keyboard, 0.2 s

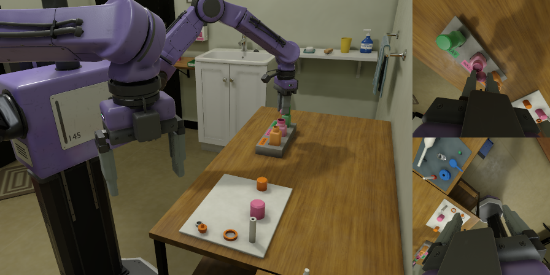R -101 266 433, 0 100 0, -89 0 -46, 94. L 279 451 1187, -1 100 -1, 24 -1 -97, 24. Base. Camera 595, -1 43 90, 100 3 0

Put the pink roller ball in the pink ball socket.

L> d2 f1 w4 x2
